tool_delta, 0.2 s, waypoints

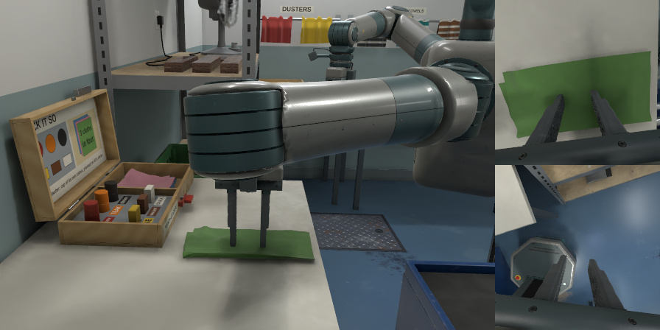R 276 268 1272, 0 100 0, 46 0 89, 40. L 7 412 775, 0 100 0, 100 0 -4, 49. Base. Camera 426, 0 31 95, 100 -1 0

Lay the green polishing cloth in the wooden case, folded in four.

R500500500 L499500503500500500493 B500500500
